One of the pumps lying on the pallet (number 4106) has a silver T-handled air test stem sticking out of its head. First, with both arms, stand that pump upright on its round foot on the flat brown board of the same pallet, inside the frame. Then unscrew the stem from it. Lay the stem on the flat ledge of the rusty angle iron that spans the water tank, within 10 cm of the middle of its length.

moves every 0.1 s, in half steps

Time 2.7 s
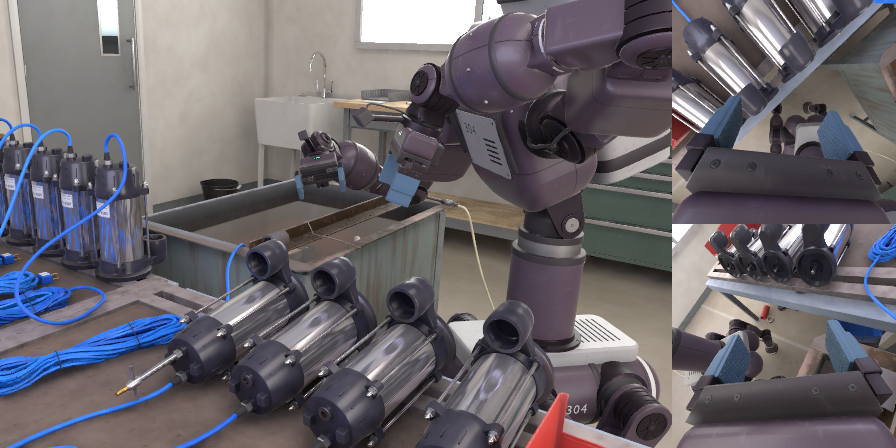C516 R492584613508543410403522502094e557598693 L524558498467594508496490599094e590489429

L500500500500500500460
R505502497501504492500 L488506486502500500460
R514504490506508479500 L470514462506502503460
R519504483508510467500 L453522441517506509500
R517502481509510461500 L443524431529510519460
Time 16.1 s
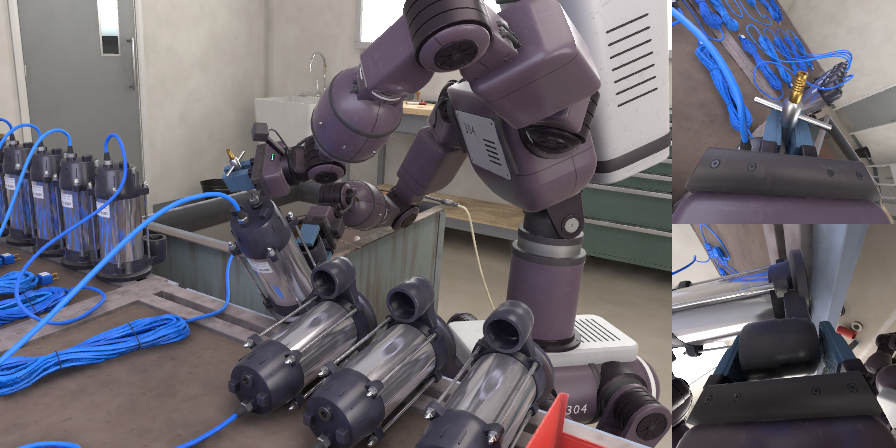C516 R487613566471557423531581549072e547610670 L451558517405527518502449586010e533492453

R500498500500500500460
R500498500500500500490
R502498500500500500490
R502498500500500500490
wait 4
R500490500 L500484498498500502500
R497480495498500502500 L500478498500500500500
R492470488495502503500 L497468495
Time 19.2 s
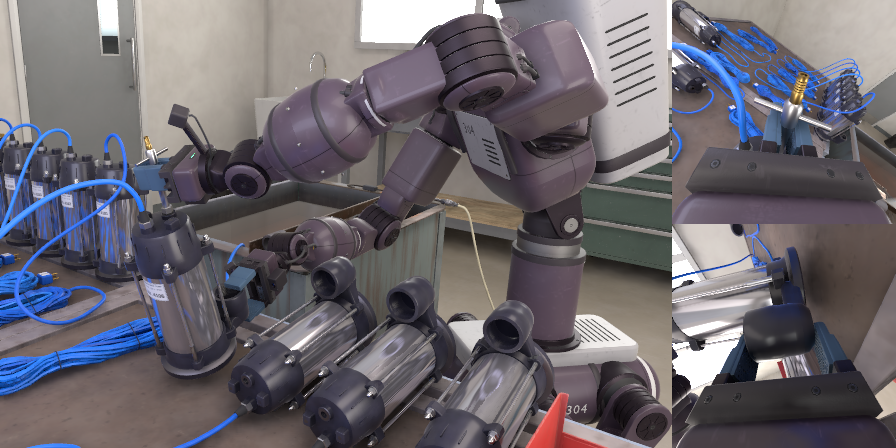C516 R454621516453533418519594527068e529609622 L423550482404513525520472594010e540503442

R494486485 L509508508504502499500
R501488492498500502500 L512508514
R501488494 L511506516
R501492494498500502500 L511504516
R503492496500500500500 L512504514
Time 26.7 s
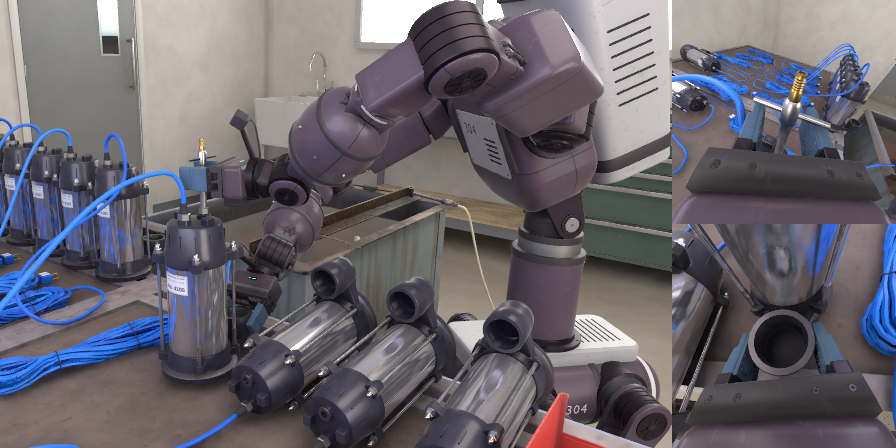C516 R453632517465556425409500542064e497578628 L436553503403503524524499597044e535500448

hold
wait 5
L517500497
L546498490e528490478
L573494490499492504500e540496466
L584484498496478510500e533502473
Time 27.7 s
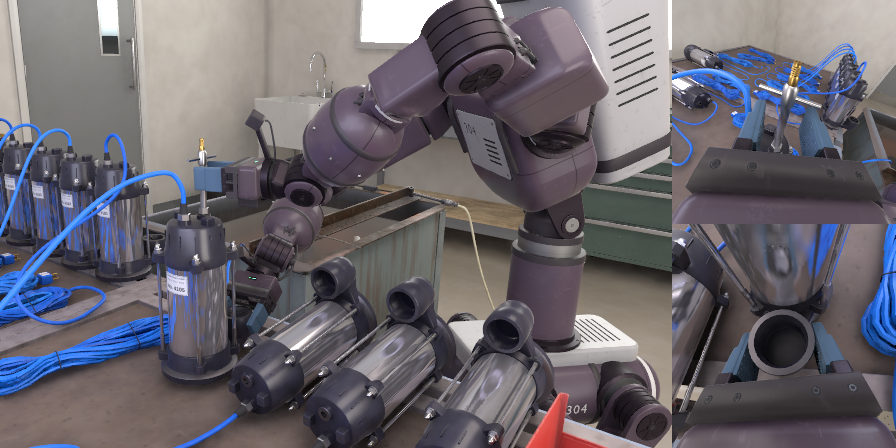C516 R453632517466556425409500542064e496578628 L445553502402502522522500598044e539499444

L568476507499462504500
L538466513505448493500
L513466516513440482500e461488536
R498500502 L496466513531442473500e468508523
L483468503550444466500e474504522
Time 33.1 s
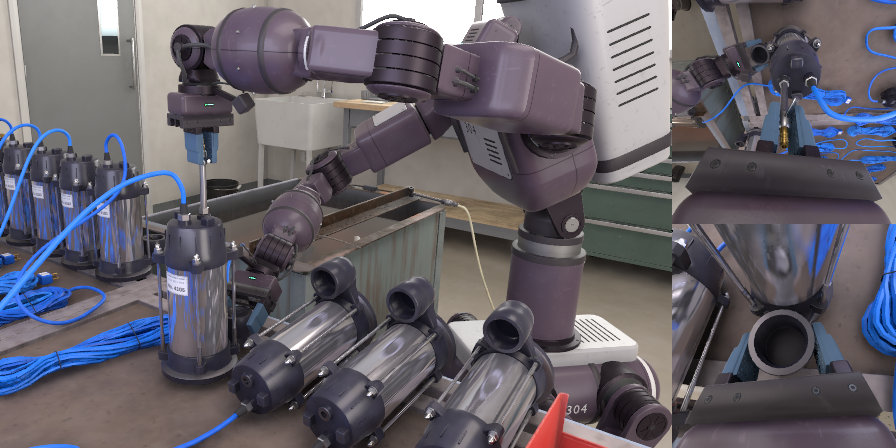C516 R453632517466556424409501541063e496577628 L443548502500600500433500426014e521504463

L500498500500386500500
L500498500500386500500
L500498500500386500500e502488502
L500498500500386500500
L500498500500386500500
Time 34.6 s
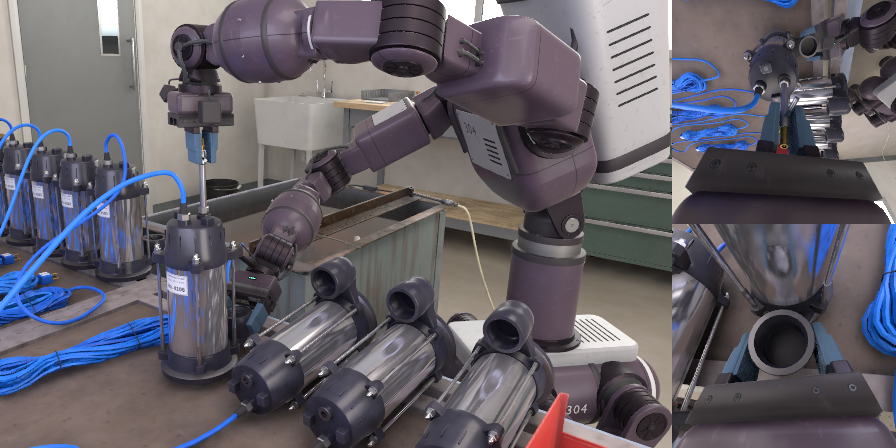C516 R453632517466556424409501541063e496576628 L443548502500600500581500559014e522495465

hold
L500498502500498500500
hold
L500498500500500502514
hold
hold
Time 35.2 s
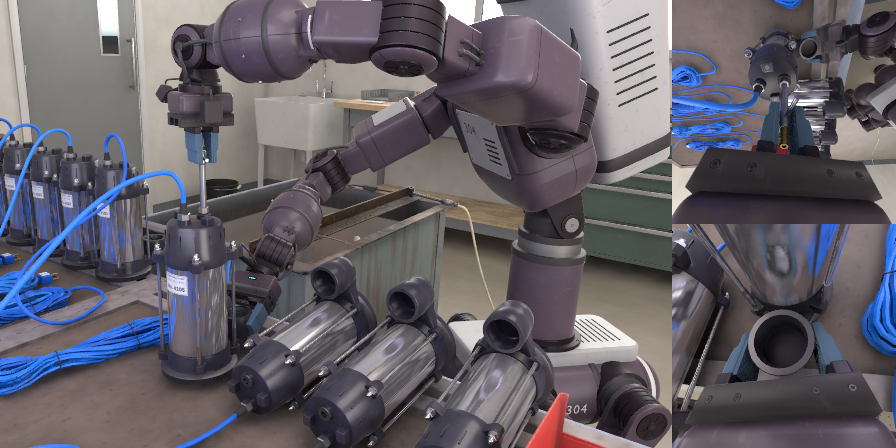C516 R453632517466556424409501541063e496576628 L443547502500600500579500561019e522495465

L500498500500500500500
L500500500
L500496500
L500490500
L500480500
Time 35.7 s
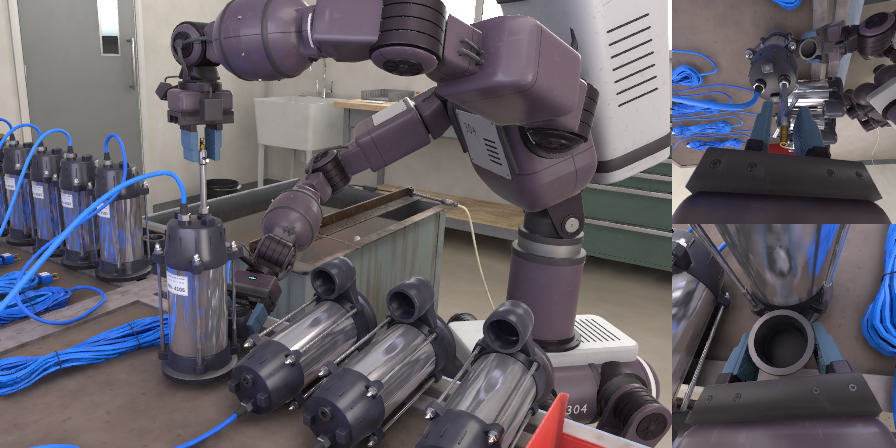C516 R453632517466556424409501541063e496576628 L443546502500600500579500561028e522494465

L500480500500510500500
L500486500500544500500
L500496500500576500500e500504498
L500500498500598500500
L500500500500608500500
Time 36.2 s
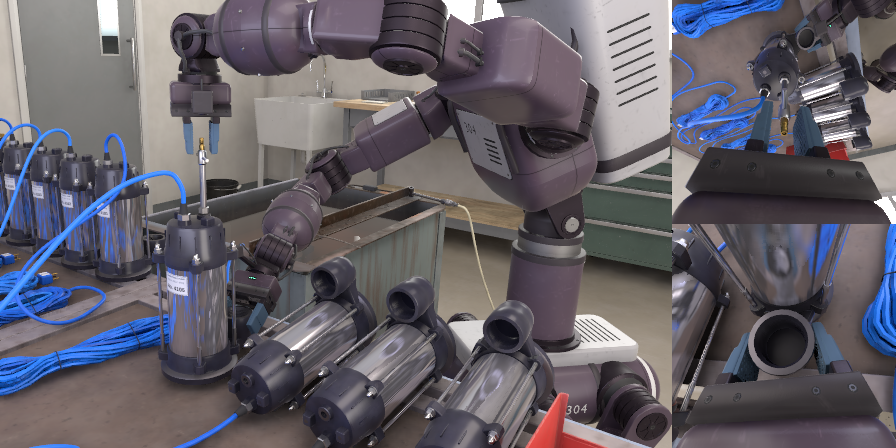C516 R453632517466556424409501541063e496576628 L443543502499600500598501518028e522495465

L500500500498612500500e497512495
L500502500498612500500
L500498500498612500500
L500498500500612500500e498508498
L500500500500612500500
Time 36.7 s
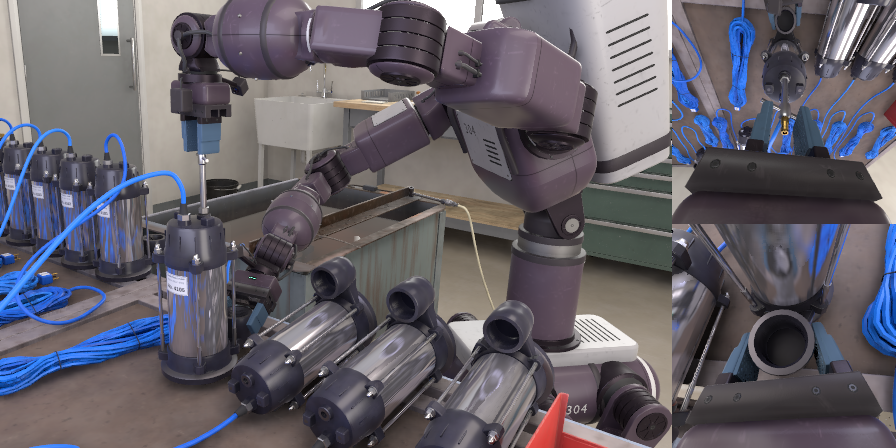C516 R453632517466556424409501541063e496577628 L443543502499600500567501426028e522498464

L500500500500612498500
L500502500498612498500e498510500
L500500500498612500500
L502498502500614500500
L500500500500614500500e500508498
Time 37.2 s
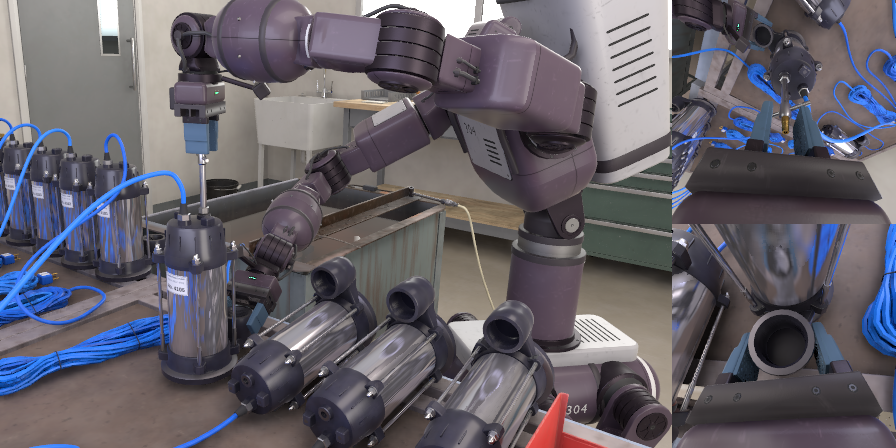C516 R453632517466556424409501541063e496576628 L443543502500600500472500404028e521501463

L500502498500612500500
L500498500500612500500
L500502500498612500500e498508500
L498502500498612500500
L500498502500612500500
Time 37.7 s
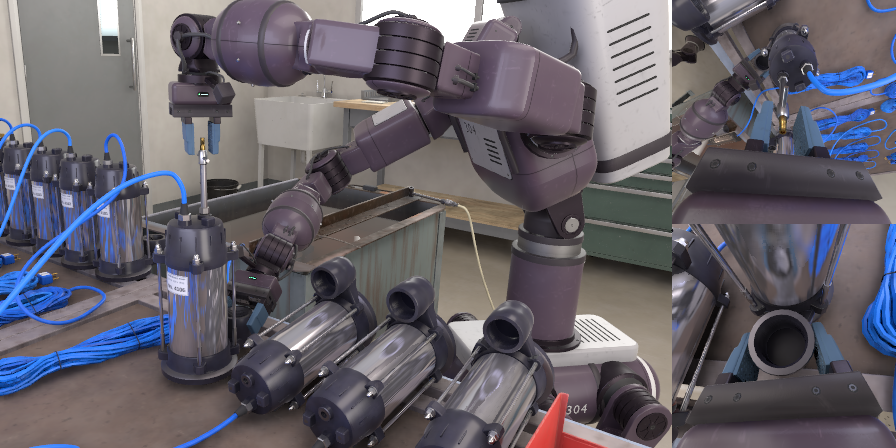C516 R453632517466556424409501541063e496576628 L443543502500600500404500473028e521503463

L500500500500612500500e498506498
L500502500500612500500
L500498500500610500500
L500500500500602500500e500504500
L500500500500584500500
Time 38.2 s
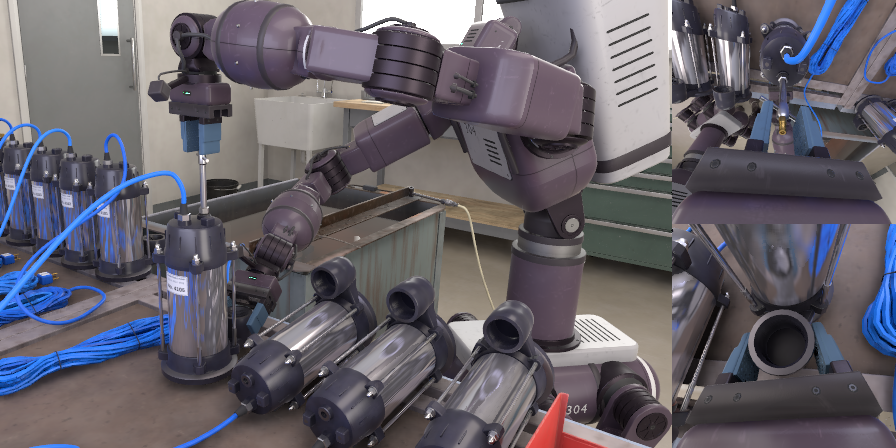C516 R453632517466556424409501541063e496576628 L443544502500600501424499565028e520505462

L500500502498548500500
hold
L500500500
hold
hold
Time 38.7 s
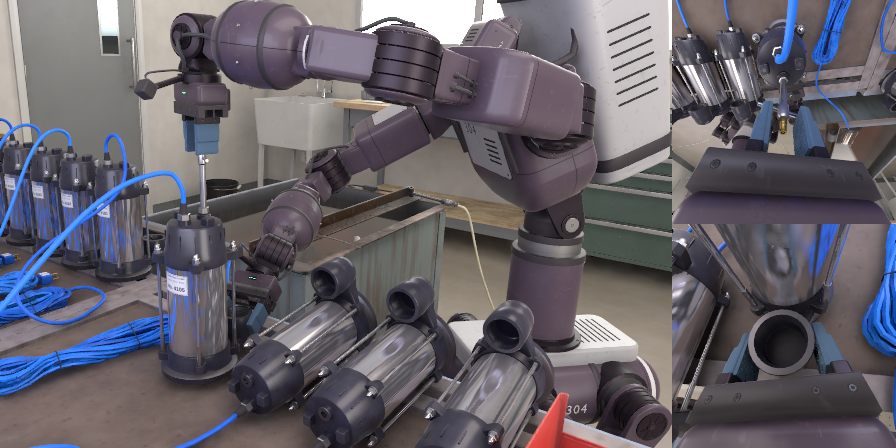C516 R453632517466556424409501541063e496576628 L443543502500600500439500579028e520505463

hold
L500500500500500500472
hold
hold
hold
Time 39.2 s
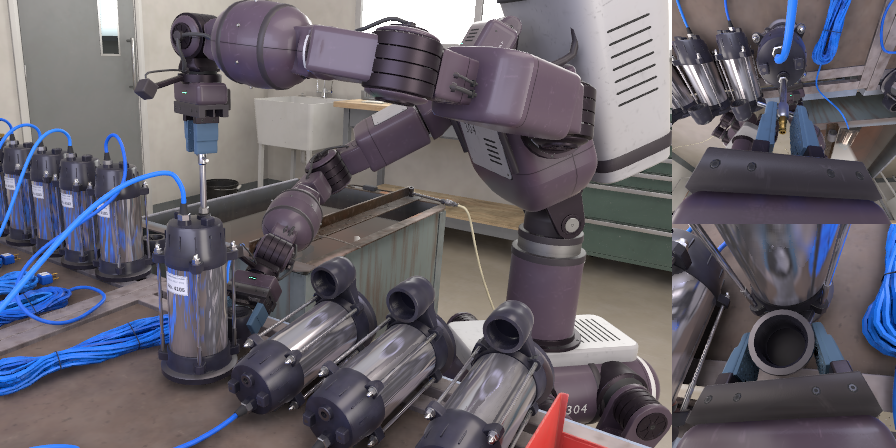C516 R453632517466556424409501541063e496576628 L443543502500600500439500579015e520505463

hold
hold
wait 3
L500500500500478500500
L500500500502442500500
L500500500502412500500e502492500
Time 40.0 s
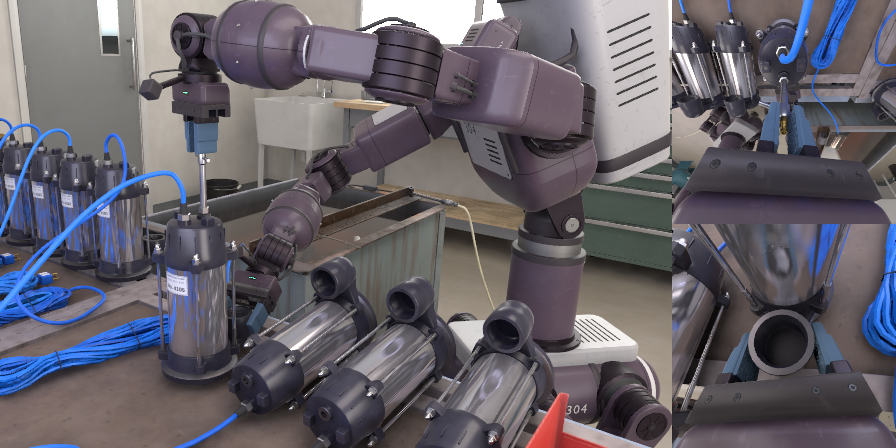C516 R453632517466556424409501541063e496576628 L443543502500600500425500567014e520505462

L500500502500396500500
L500500502500390500500
L500500502500388500500e500492502
R498500500 L500500500500388500500
L500500500500388500500
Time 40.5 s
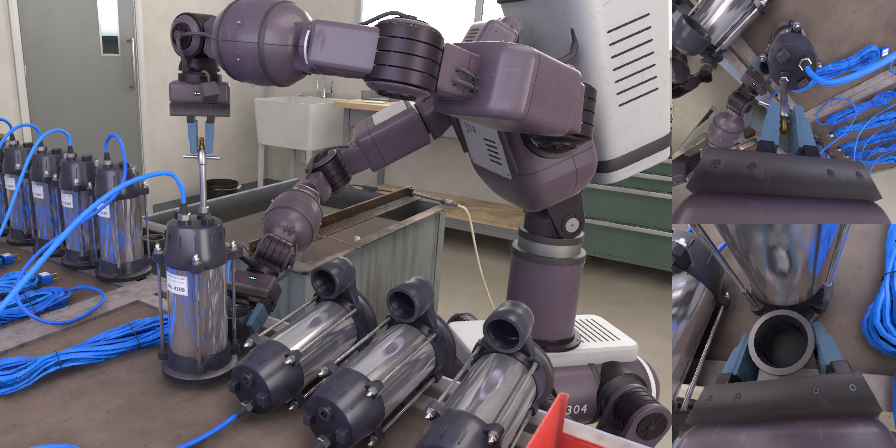C516 R453632517466556424409501541063e496576628 L443543502500600500403500476014e521503463

L500500500500388500500e504490501
L500500500502388500500
L500500500500388500500e502488502
L498500500500388500500
L498500500500386500500e501488504
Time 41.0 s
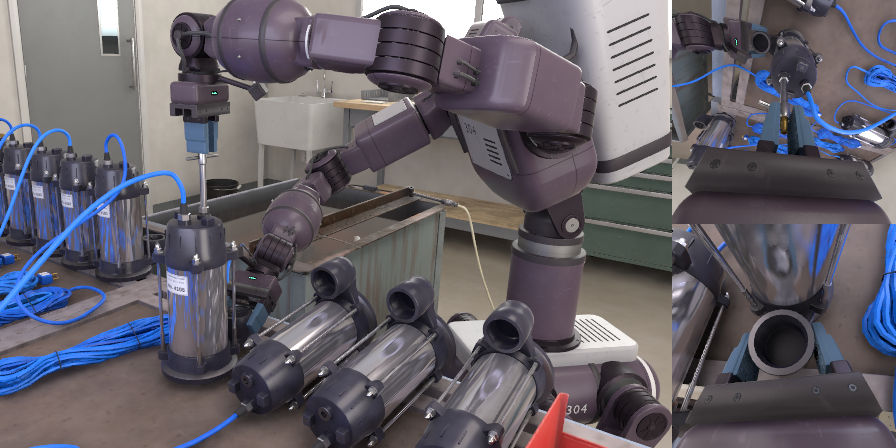C516 R453632517466556424409501541063e496576628 L443543502500600500469500405014e521501463

L500500500500386502500
L500500500500388502500
L500500500502388500500e502488502
L500500500502388500500
L500500500500388500500
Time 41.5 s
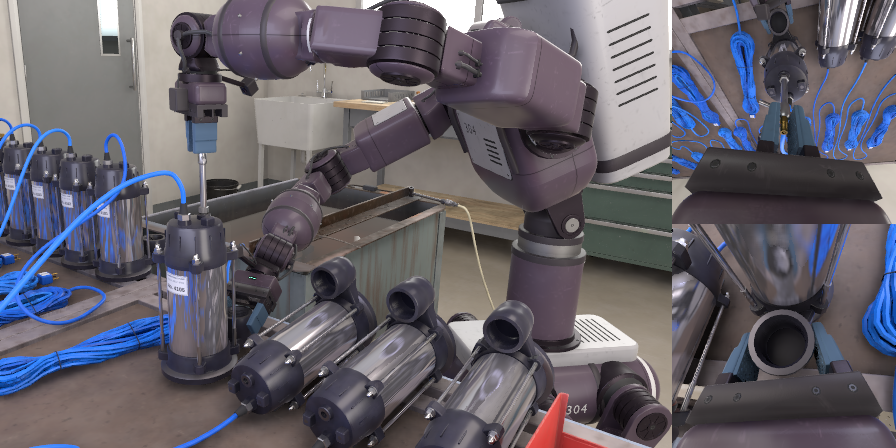C516 R453632517466556424409501541063e496576628 L443543502500600500565500424014e522498464

L500498502500388500500e501488504
L500498502500386500500
L500498500500386502500e503484505
L498498500502388502500
L500498500502394500500
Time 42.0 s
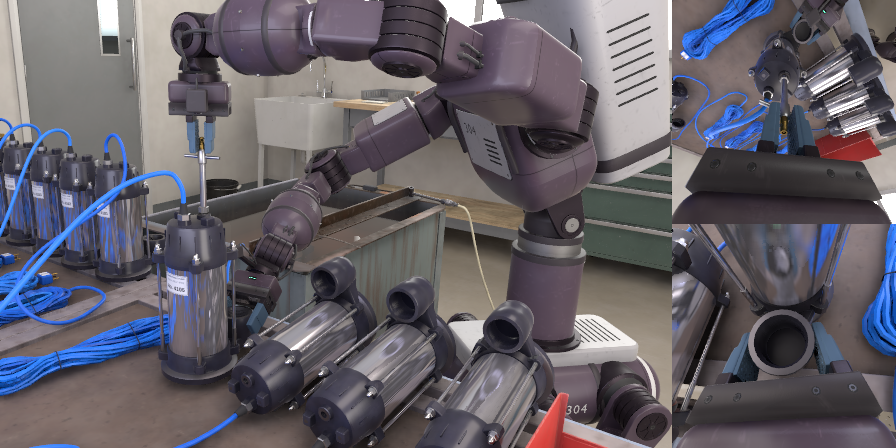C516 R453632517466556424409501541063e496576628 L443543502500600500599500515014e522495465

L500498502500402500500e501486506
L500498502500430500500
L500498502500468500500
hold
hold
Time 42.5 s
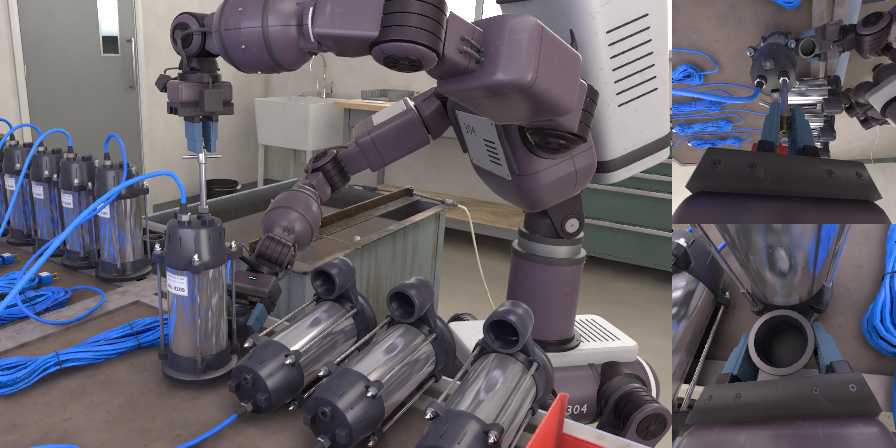C516 R453632517467556424409501541063e495576628 L443543502500600500579500561014e522493466

R498500500502502502509 L500498500500500500517
hold
hold
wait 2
L500504500
hold
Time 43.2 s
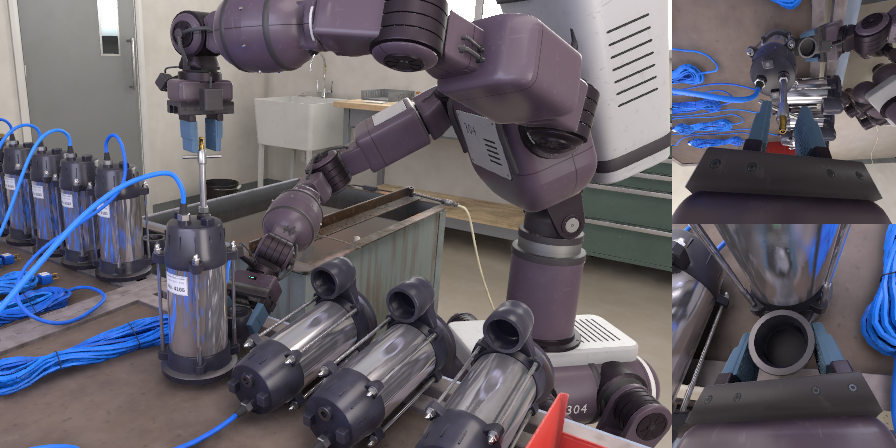C516 R453632517466556425409500542064e496577628 L443543502500600500579500561031e522493466

hold
hold
L500500500500522500500
L500500500500558500500
L500500500500588500500e501508496
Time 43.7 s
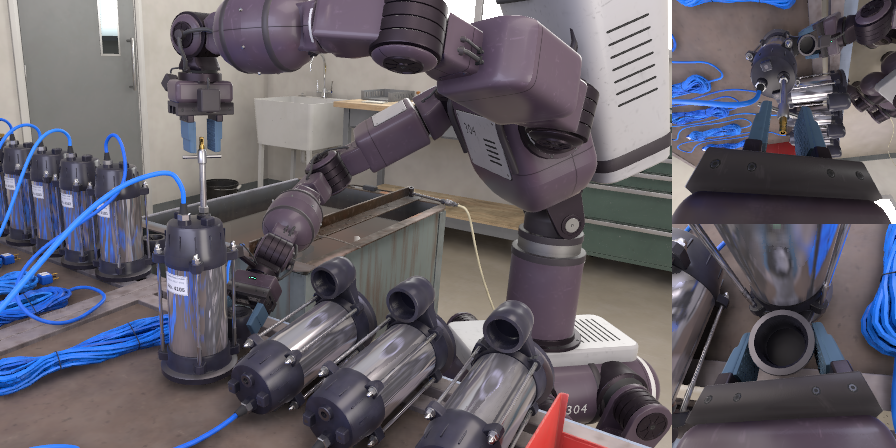C516 R453632517466556425409500542064e496577628 L443543502500600500589500545031e522494465

L500500498500602500500
L498498500500610500500
L498502500500612500500e498510498
L500504500498612500500
L500498500498612500500
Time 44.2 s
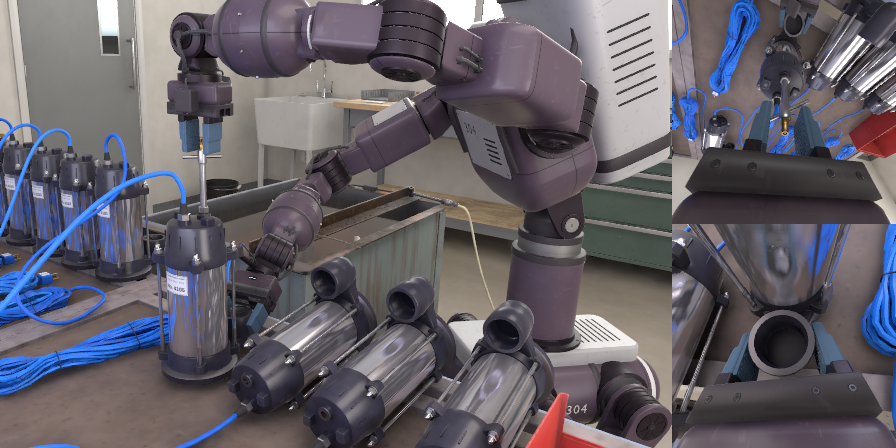C516 R453632517466556425409500542064e496576628 L443543502499600500587501451031e522497464

L500500500500612500500e498510498
L500502500500612500500
L500500500500614500500
L500500500498614500500e496510497
L500502500498612500500
